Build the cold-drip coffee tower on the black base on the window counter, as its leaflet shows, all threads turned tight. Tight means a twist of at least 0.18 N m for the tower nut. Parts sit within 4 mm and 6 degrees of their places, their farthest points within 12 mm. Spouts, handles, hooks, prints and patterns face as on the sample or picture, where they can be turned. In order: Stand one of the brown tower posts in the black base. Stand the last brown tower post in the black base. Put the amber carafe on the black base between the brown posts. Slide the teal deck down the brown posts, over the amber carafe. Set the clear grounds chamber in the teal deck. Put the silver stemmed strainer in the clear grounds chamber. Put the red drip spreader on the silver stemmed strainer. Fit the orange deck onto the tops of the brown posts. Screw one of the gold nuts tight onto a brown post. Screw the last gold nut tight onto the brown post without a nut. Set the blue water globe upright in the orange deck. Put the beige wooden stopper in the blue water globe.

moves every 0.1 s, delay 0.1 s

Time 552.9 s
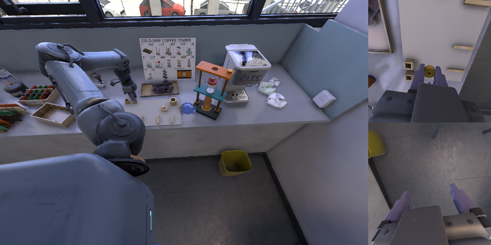C556 R600693187500600500516500401094e510646175 L413652416500600500504500400025e399551350 E581555

L537477504499482500500
L537477504499482500500e512492509
L538476504500482500500e515485509
L538476504500482500500e519479509
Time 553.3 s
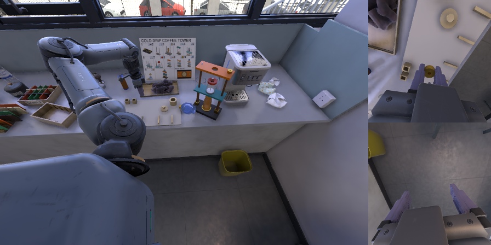C556 R600693187500600500516500401094e510646175 L429641418499600500532500405025e404546353 E581555

L538477504500482499500e520480509
L537477504500482499500e520482508
L536476503500482500500e521483508
L537476504500482500500e524481508
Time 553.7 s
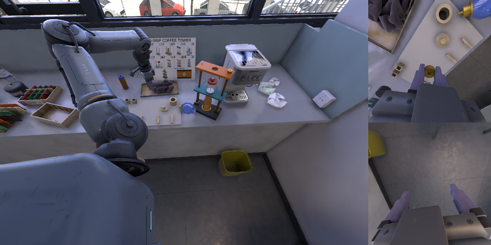C556 R600693187500600500516500401094e510646175 L446630419500600500557500418025e413538357 E581555

L538476504500482500500e525483508
L537476504500482500500e526483506
L537476504500482499500e528481505
L537476504500483499500e529482504
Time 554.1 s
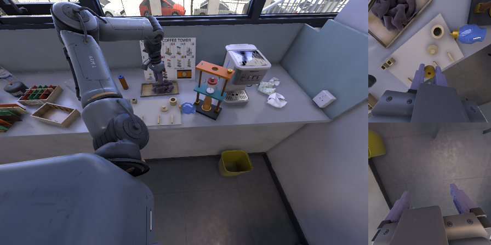C556 R600693187500600500516500401094e510646175 L463619421500600500577500437025e425529360 E581555

L537477504500483500500e529486504
L537477504500482500500e531486504
L537476504500482499500e532485502
L537475504500482499500e533487501
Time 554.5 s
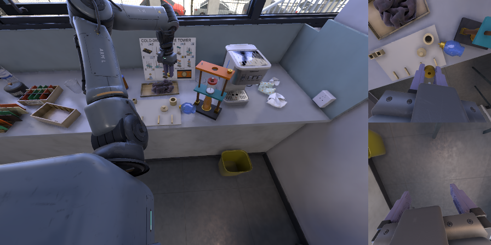C556 R600693187500600500516500401094e510646175 L479608423500600500592500460025e439523361 E581555

L537476504500482500500e534491501
L537476504500482500500e536489499
L537476504500482500500e537490497
L537476504500482500500e539494497
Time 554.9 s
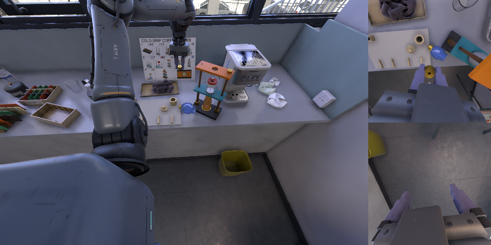C556 R600693187500600500516500401094e510646175 L496598425500600500599500487025e455518360 E581555

L537476504500482500500
L537477504500482500500
L537480504500483499500
L536485504500483499500
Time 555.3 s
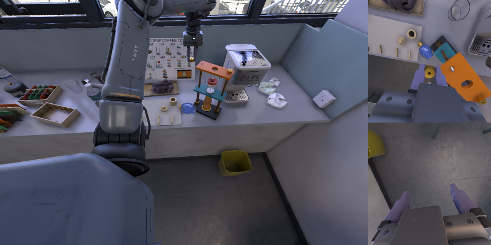C556 R600693187500600500516500401094e510646175 L513588426500600500599500515025e475518359 E581555

L534492503500484500500
L524505502500489500500
L513515502501494500500
L504511502501497500500
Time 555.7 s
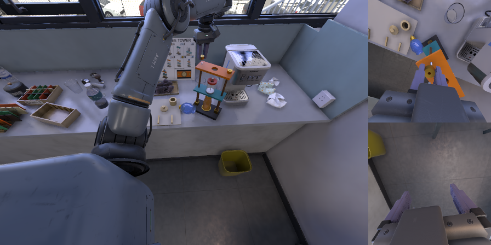C556 R600693187500600500516500401094e510646175 L524589427500600500595500532025e487524358 E581555

hold
L501500500
hold
hold
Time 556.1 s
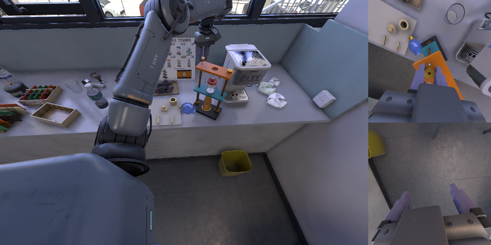C556 R600693187500600500516500401094e510646175 L524590427500600500594500533025e487524359 E581555

L500502500
L500505499
L500508499
L500508500
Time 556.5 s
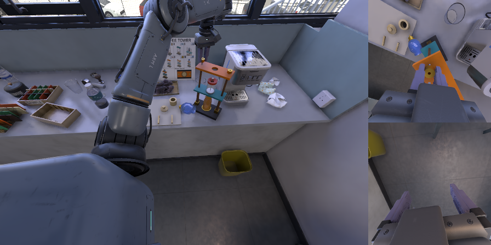C556 R600693187500600500516500401094e510646175 L524592427500600500594500533025e485524359 E581555

L500508500
L500507500
L500504500
hold
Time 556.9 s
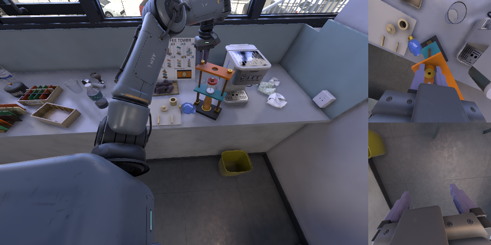C556 R600693188500600500516500401094e510646175 L524594427500600500594500533025e485525360 E581555

L500503500
hold
L500503500500504500500
L500503500500523500500
L500503500500544499500
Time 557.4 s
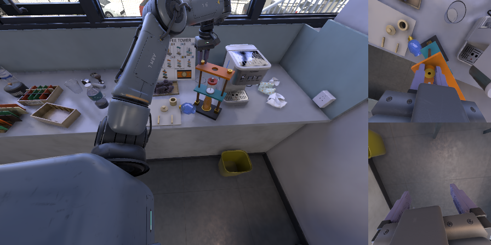C556 R600693187500600500516500401094e510646175 L524594427500600500598500518025e485525360 E581555

L500503500500553499500
L500503499500555500500
L499503499500555500500
L499503499500555500500
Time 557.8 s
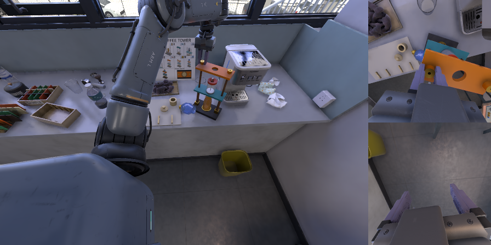C556 R600693187500600500516500401094e510646175 L525594427500600500580500440025e484520357 E581555

L499503499500555500500e497487491
L499503499500555500500
L499503499501554500500
L499502500501554500500
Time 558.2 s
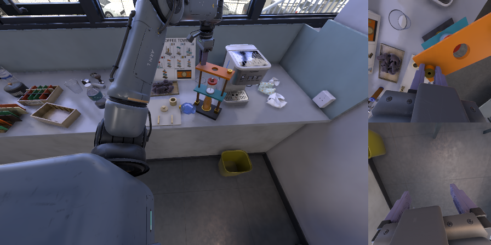C556 R600693187500600500516500401094e510646175 L524594427500600500510500401025e483515353 E581555

L499502500500555500500
L499502500500555500500
L499502500501555499500
L499502500501555499500
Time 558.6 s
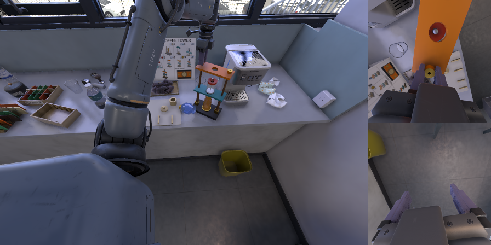C556 R600693187500600500516500401094e510646175 L524594427500600500433500426025e484513351 E581555

L499502500501555500500
L499502500501555500500
L499502500501555499500
L499502500501555499500
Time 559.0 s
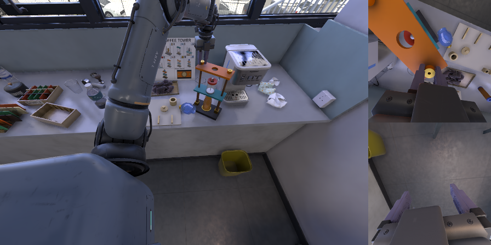C556 R600693187500600500516500401094e510646175 L524594427500600500400500500025e486512349 E581555

L500502500501555500500
L500502500500555500500
L499502500500555500500
L499502500500555499500e500501500
